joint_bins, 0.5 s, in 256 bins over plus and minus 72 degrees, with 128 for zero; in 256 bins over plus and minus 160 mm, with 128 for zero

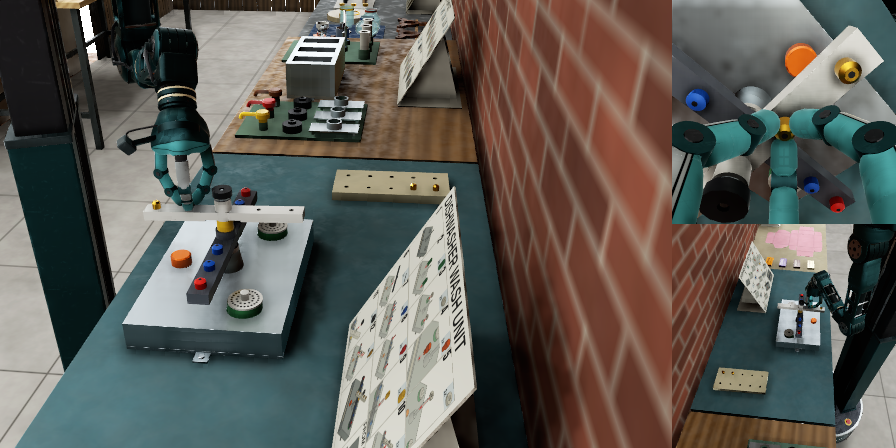R joints 78 -14 128 -12 -76 -163, 115 -269 980, 0 0 -100, 11 99 0, 9, tips 0 -12 152, 12 7 152, -11 6 152. Torso joints 840. Base. Camera 85 -1323 1504, 23 84 -49, 96 -26 0

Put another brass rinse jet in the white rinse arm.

128 129 131 128 124 127 31 128 121 128 135 131 129 121 131 129 128 128 128 128
